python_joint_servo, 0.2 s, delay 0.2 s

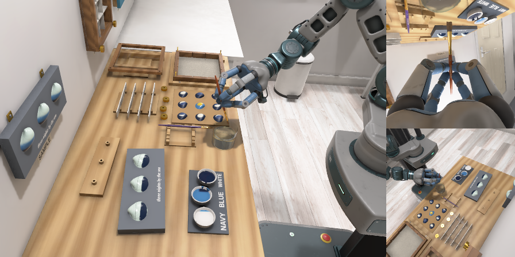R joints 107 -72 37 123 -68 -8 -99, 492 -115 178, 73 61 -30, -16 58 80, 13, tips 0 -15 157, 15 0 157, 0 16 157, -15 0 157. Torso joints 572. Base. Camera 563 620 670, 1 -77 -64, -99 -7 8
arm.servo_j([1.861, -1.257, 0.653, 2.141, -1.190, -0.137, -1.733])
arm.gripper.move(0.013)
arm.move_thumb(0.000, -0.015, 0.157)
arm.move_index(0.015, 0.000, 0.157)
arm.move_middle(0.000, 0.016, 0.157)
arm.move_ring(-0.015, 0.000, 0.157)
torso.move(0.572)
base.move(0.000, 0.000, 0.000)

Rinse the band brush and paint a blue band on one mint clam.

arm.servo_j([1.794, -1.348, 0.590, 2.234, -1.104, -0.298, -1.690])
arm.gripper.move(0.000)
arm.move_thumb(0.000, -0.008, 0.153)
arm.move_index(0.002, -0.004, 0.151)
arm.move_middle(0.002, 0.009, 0.153)
arm.move_ring(-0.004, -0.004, 0.152)
